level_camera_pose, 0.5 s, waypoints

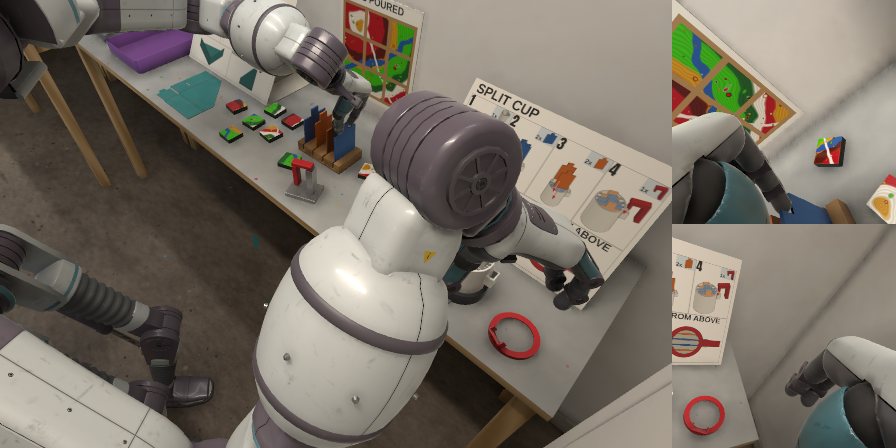R 191 425 263, 0 100 0, 100 0 5, 119, tips 21 -14 152, 30 130 154, 6 130 155. L 23 620 851, -16 98 14, -63 0 -78, 10, tips 21 -37 154, 23 -79 155, 8 -54 92. Base. Camera 746, 0 76 65, 100 0 0
R548606316500600500600500505119t500500500i500500500m500500500 L506655463484598514437500422010t500500500i500500500m500500500 B500500500

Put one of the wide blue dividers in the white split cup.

L506651463483598513438499422000t501490497i501509498m500500493
